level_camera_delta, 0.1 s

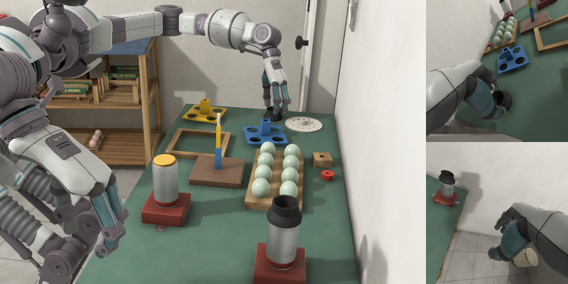R -183 427 554, 0 100 0, 86 0 -50, 56, tips 21 20 153, 30 96 155, 6 96 155. L 217 612 1518, 0 100 -1, -34 1 94, 62, tips 22 -17 153, 30 -98 155, 6 -99 155. Camera 660, 0 45 89, 100 -1 0

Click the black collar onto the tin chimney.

R500500500500500500499t500500500m500500500 L500509500500500500490t500495500i500505500m500506500
